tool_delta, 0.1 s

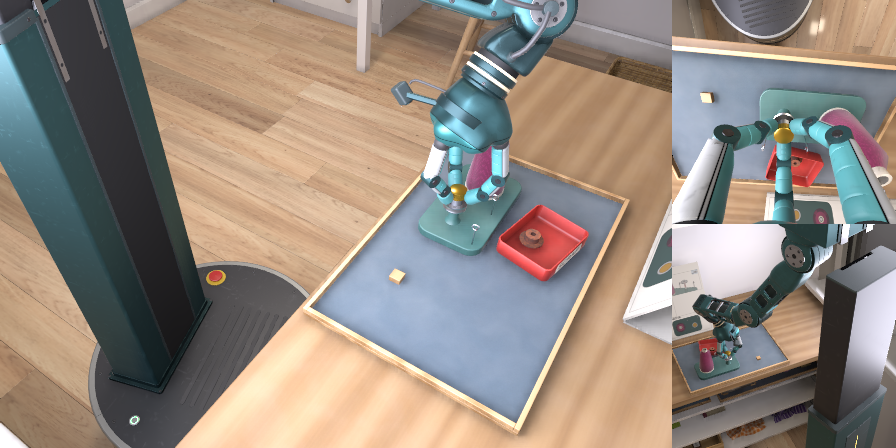R 158 522 571, 0 100 -1, 86 0 51, 18, tips 0 -17 152, 14 8 152, -15 9 152. Base. Camera 1368, 0 72 70, 100 1 0

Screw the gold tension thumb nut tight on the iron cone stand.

R499500499500501553485t500511495i490494495m512493494 B500500500
